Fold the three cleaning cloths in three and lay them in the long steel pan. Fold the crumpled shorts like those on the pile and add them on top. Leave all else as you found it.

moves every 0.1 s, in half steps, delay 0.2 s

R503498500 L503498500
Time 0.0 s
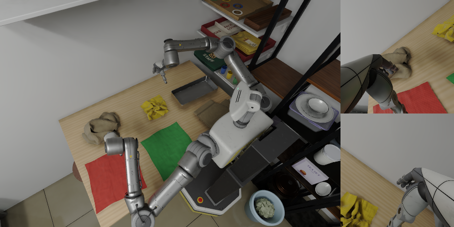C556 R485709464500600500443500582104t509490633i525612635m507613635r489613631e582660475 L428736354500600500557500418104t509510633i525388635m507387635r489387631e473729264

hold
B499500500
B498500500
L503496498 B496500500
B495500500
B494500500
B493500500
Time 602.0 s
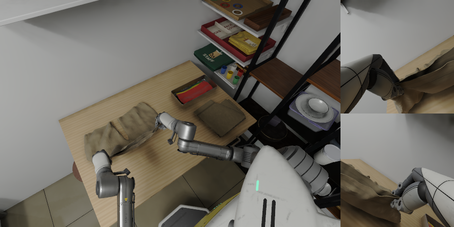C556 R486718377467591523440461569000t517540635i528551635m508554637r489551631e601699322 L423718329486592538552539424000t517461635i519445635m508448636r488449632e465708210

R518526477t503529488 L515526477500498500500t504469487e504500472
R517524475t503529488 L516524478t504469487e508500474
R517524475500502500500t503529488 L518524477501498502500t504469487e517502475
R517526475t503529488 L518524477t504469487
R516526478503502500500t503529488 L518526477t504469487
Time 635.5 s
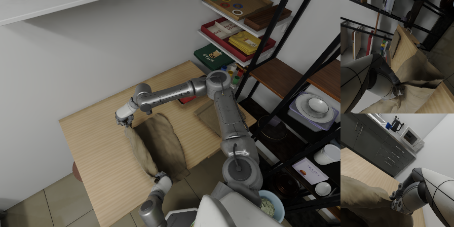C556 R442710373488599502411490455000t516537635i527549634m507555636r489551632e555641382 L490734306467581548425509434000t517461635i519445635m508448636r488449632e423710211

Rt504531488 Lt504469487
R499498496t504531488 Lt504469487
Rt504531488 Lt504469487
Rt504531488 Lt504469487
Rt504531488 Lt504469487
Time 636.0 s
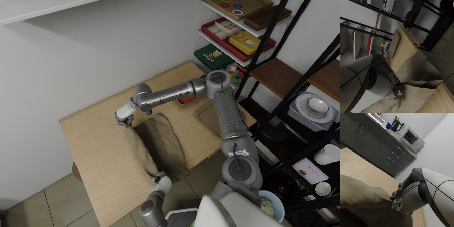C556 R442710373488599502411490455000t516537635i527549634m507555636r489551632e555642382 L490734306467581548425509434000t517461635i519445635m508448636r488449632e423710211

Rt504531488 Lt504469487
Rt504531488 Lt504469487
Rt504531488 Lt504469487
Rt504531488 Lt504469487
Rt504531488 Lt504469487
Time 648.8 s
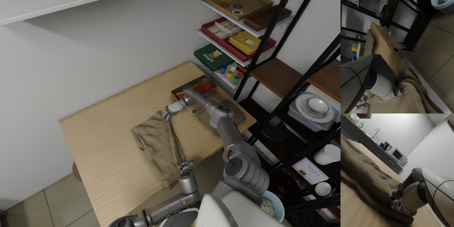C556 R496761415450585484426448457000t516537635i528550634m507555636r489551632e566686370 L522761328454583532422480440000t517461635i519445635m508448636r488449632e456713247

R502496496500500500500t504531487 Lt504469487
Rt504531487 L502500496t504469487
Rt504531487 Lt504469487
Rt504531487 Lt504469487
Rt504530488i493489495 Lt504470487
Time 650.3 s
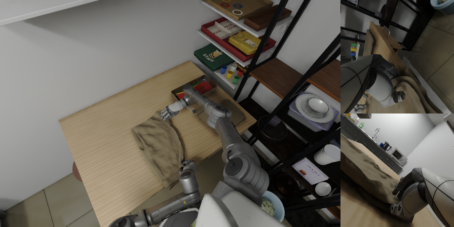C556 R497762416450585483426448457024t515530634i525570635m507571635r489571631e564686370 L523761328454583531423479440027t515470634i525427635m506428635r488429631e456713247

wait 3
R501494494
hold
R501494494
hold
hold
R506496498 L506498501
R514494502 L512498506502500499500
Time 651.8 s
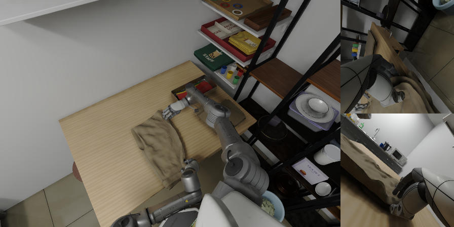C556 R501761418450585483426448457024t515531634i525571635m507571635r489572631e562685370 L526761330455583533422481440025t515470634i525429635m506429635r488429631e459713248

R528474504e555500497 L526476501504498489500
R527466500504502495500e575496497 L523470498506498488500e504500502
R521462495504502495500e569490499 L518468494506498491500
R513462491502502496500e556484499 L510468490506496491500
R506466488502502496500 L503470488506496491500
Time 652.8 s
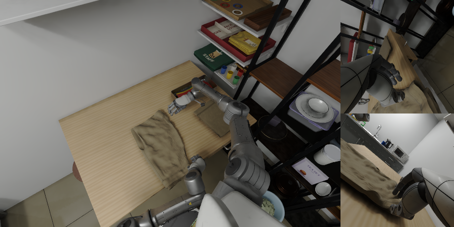C556 R510748419456589487422455456024t515531634i525571635m507571635r489572631e585679370 L534749330467586538424499435025t515470634i525429635m506429635r488429631e460715247

R502476493 L494480489502496496500
R502486493 L497490492502498499500
L499496496
hold
hold
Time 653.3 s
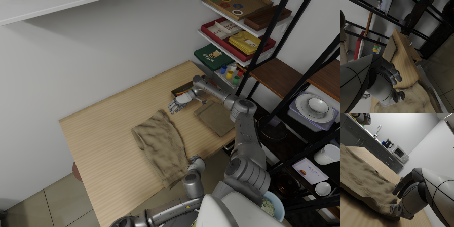C556 R511743418457589487422456456024t515531634i525571635m507571635r489572631e590675370 L533744328469587539427504432025t515470634i525429635m506429635r488429631e457713247

hold
hold
R500498497
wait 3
R496490491500506497500t499496500i500504500m500503500r500504500 L494494492502494499500t499504500i500495500m500495500r500495500
R489484481498510494500t499493500i500507500m500507500r500507500 L486490488502488496500t499507500i500492500m500492500r500492500
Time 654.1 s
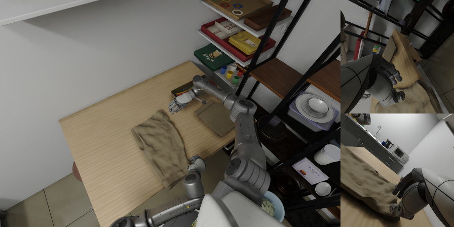C556 R511743418457589487422456456024t515531634i525571635m507571635r489572631e590675370 L533744328468587539427504432025t515470634i525429635m506429635r488429631e457713247

R483476470496514491500t498490500i500510500m500510500r500510500 L480484483504480495500t498510500i499489500m500489500r500489500e491502492
R480472463494518489500t498489500i500511500m500511500r500510500 L473480477505476494500t498511500i499489500m500489500r500489500e482494496
R476468458493520490500t498489500i500511500m500511500r500511500 L467478475506472491500t498511500i500490500m500490500r500490500e485502486
R474468452494522492500 L461478474507470490500t499507500
R472468449492522493500 L460478472507472490500
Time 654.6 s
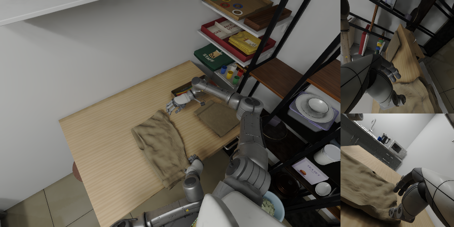C556 R508739414461592489415460465044t514521634i525581635m507581635r489582631e597669369 L529741325467587537436508424046t514480634i525418635m506418635r488417631e455714244

R474470447492522493500 L459480471508472491500
R472474449494520495500e511452504 L457482472508472491500
R472478449495520496500e506452505 L454484472508472491500
R471480447494518499500e504452505 L451488471510474490500
R471484444494518499500e493458508 L450490470510476490500
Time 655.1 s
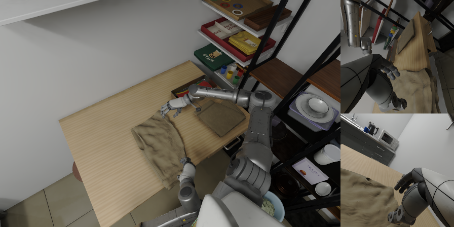C556 R501732401466594490408465485059t512513634i525588635m507589635r489589631e605656369 L518736318467588534459519411059t512487634i525412635m506412635r488411631e453720234

R470490443496516498500 L449492468511478492500
R470494443497516500500 L449496468510478493500e483512453
R473494450498512501500 L455498473508482494500e483508460
R476496458498510501500 L463498480508486494500e487504465
R483500463498508501500 L469500481506488495500e489504468
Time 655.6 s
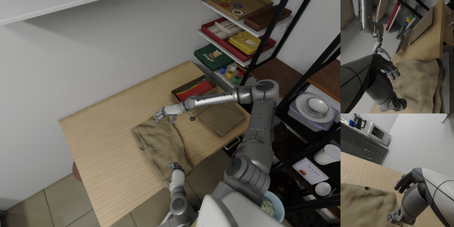C556 R494730389466594491406466500059t512513634i525588635m507589635r489589631e603642371 L507734311467588535478529407059t512487634i525412635m506412635r488411631e449724221

R482498459498510501500 L465500479508486494500
R478500447497512502500 L451500474511484492500e495512439
R473500440498514504500 L440498469514482489500
R470502435499514506500 L435500466516480491500
R469502434499514508500 L431500467517480490500
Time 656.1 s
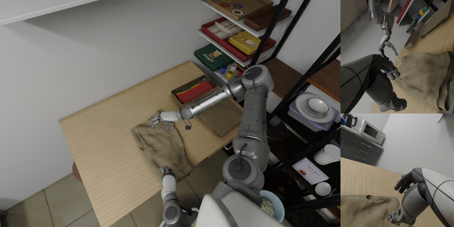C556 R487729377463593493408464511059t512513634i525588635m507589635r489589631e589628376 L495734306468587537495538407059t512487634i525412635m506412635r488411631e446726209

R469504431498516511500 L429502468517480490500e479494424
R469504431499516513500 L427502469520480490500e477488425
R468504429501514514500 L426502467520480490500e479486424
R467506428500514517500 L423502467522480489500e482484421
R467508425500514517500 L421504466524480489500e486480423
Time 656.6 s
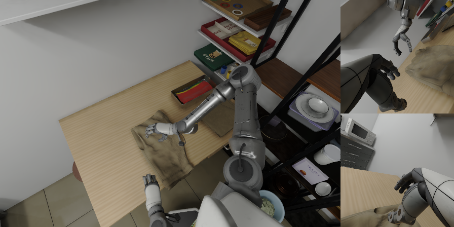C556 R479730361455589498413456525059t512513634i525588635m507589635r489589631e578631379 L477734298470584545515551415059t512487634i525412635m506412635r488411631e441725189

R466510423501514519500 L419504468524480489500e487478425
R466510423501514522500 L416504467524482489500e489476428
R466514423502514523500 L415506468524482489500e490476433
R465516422503514525500e453622477 L413506467527482490500e492474439
R465516422503514525500e458628466 L413506467527482490500e492476446
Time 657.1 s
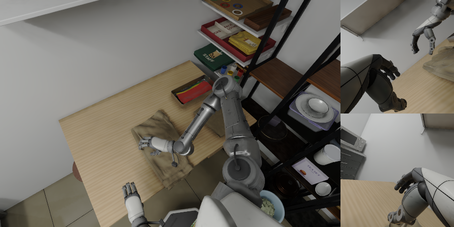C556 R469732343441581504425443535059t512513634i525588635m507589635r489589631e565650381 L456735291469577556534564431059t512487634i525412635m506412635r488411631e437720168

R470516425505514524500e458622459 L417506469526484491500e494478455
R473516436505512521500 L428506473524486492500e495482466
R479514448504508519500 L445504479520490493500e496484478
R486510463502504513500 L464504484512492496500e496490488
R495504484502502506500 L482502493e498496497
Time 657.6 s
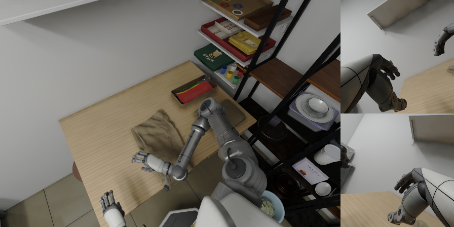C556 R461736326428568514441430540059t512513634i525588635m507589635r489589631e553680373 L436736284467567567548573451059t512487634i525412635m506412635r488411631e436714155

R499500496
hold
hold
hold
hold
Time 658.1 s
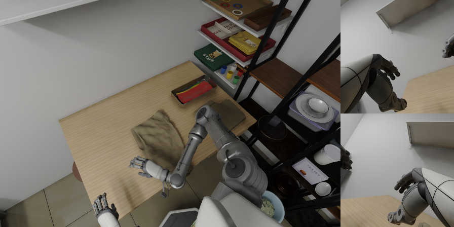C556 R458737320424562518448425541059t512513634i525588635m507589635r489589631e551687369 L429737282466562570552575459059t512487634i525412635m506412635r488411631e435713153

R503500500
L503498500
R501500502
hold
hold
hold
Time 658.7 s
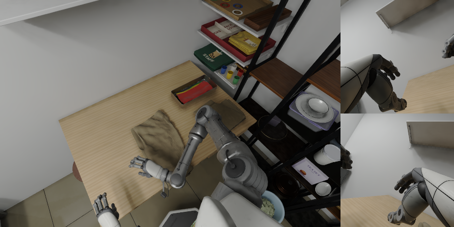C556 R458738320424562518448425541059t512513634i525588635m507589635r489589631e551686369 L429737282466562570552575459059t512487634i525412635m506412635r488411631e435713153

B494498495
B484493487
B470488477
L513494498501500502500 B459484468
L512494499 B449481460
B443478454
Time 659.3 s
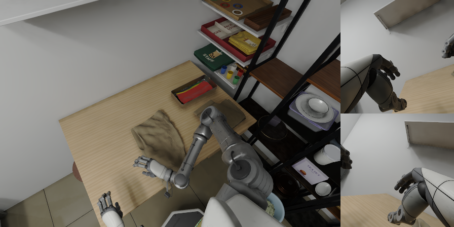C556 R466738321425563520449425543059t512513634i525588635m507589635r489589631e562686367 L436737284468563571551575457059t512487634i525412635m506412635r488411631e439713155

B439477452
B440478452
B443479455
B449481459
B458484467
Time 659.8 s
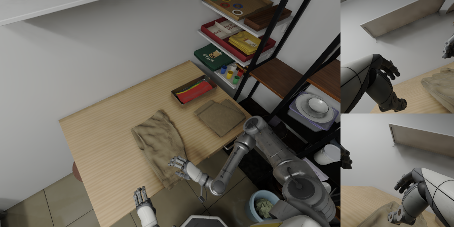C556 R513737321428562532457425550059t512513634i525588635m507589635r489589631e613686351 L478737289480562576543575450059t512487634i525412635m506412635r488411631e459713162

B470488476
B483493486
hold
hold
hold
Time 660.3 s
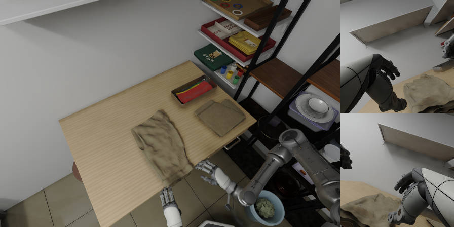C556 R544737317432562540463425554059t512513634i525588635m507589635r489589631e646686336 L505736289488562578537575446059t512487634i525412635m506412635r488411631e472713165

hold
hold
hold
hold
hold
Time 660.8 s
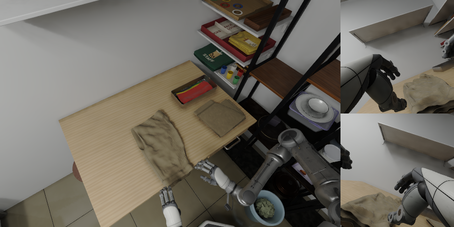C556 R543737317432562540463425555059t512513634i525588635m507589635r489589631e646686336 L504737289488562578537575446059t512487634i525412635m506412635r488411631e472713164

hold
hold
hold
Re529520481
Re561544458
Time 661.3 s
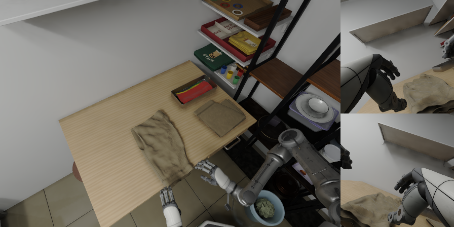C556 R543738317433562540463425555059t512513634i525588635m507589635r489589631e646686336 L504737289488562578537575446059t512487634i525412635m506412635r488411631e472713164

Re576556441
Re573558434
Re567558426
Re561558421
Re553558416
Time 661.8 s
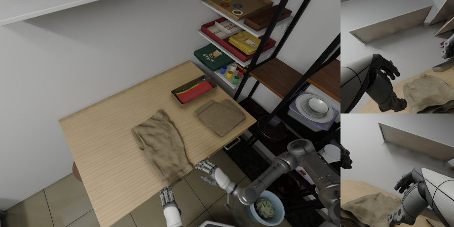C556 R543737317433563540462425555059t512513634i525588635m507589635r489589631e659696325 L504737289488562578537575445059t512487634i525412635m506412635r488411631e472713164

Re545558410
Re539556404
R502498499e531554400
Re523552399
Re513548399
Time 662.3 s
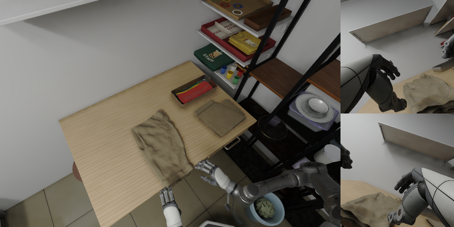C556 R543737317433563539462425555059t512513634i525588635m507589635r489589631e673711304 L504737289488562578537575445059t512487634i525412635m506412635r488411631e472713164

Re507532428
hold
hold
hold
hold
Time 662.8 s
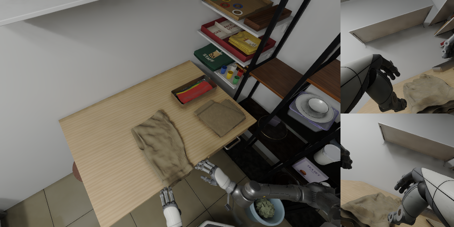C556 R543737317433563539462425554059t512513634i525588635m507589635r489589631e676720284 L504737289488562578537575446059t512487634i525412635m506412635r488411631e472713164

hold
R502498499
R501496502502500503500
R499492506503500508500
R499488508503500510500e500500500
R500484510504498512500e500498507
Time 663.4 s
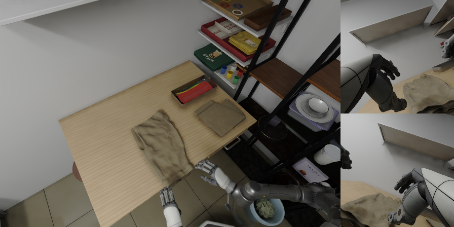C556 R543737317432562540463424554059t512513634i525588635m507589635r489589631e676720284 L504737289488562578537575446059t512487634i525412635m506412635r488411631e472713164

R499482513506496515500e502498506
R499480513507496517500
R498476511509494518500e500500500
R497474510509490518500e500498503
R496472508510486517500e501498502
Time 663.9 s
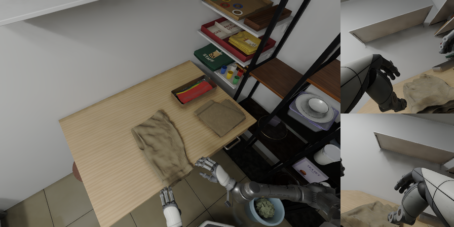C556 R542733320425552541471418550059t512513634i525588635m507589635r489589631e676720283 L504737289488562577537575445059t512487634i525412635m506412635r488411631e472713164

R497474502510484517500e500500497
R498476497510480517500
R498480491508476514500e500500497
R499486488507474510500e500500497
R498492484508472504500e502500499
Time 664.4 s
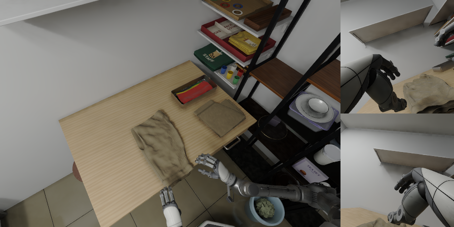C556 R541727322414537535478411541059t512513634i525588635m507589635r489589631e677720284 L504737289488562577537575445059t512487634i525412635m506412635r488411631e472713164

R497500480506470498500e502500499
R499508478502470493500e502500499
R502516479501472487500e502500499
R503526478499476481500e503498500
R507534482497480475500e503498500
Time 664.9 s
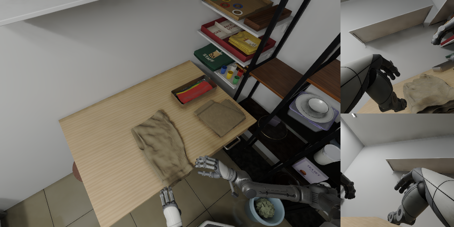C556 R540725317407534512471409529059t512513634i525588635m507589635r489589631e678720283 L504737289488562577537575446059t512487634i525412635m506412635r488411631e472713164

R508538487496484471500e503498500
R512544493495492466500e503498500
R514546499494498465500e504498499
R516546505494506465500e503498498
R518544511493512468500e502500499
